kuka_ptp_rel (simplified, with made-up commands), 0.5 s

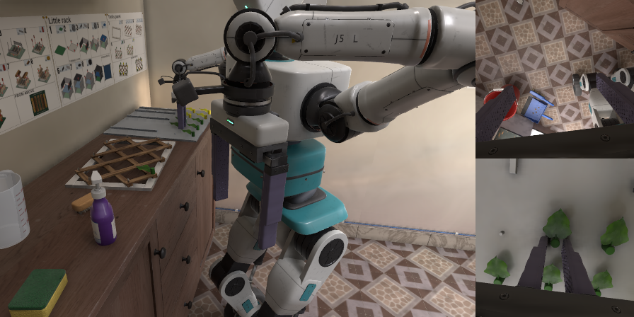R joints 76 135 -95 105 -84 73 6, 82 -643 26, 0 0 -100, -61 -79 0, 23. L joints -11 124 26 112 125 -88 33, 364 347 238, 0 0 -100, 0 -100 0, 128. Torso joints 337. Base. Camera 592 710 529, -47 -78 -42, -87 50 4

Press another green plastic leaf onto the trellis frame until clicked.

R: PTP_REL {A1 -0.31, A2 0.23, A3 0.83, A4 0.12, A5 0.36, A6 0.55, A7 -0.06}
R: GRIP(0.1)
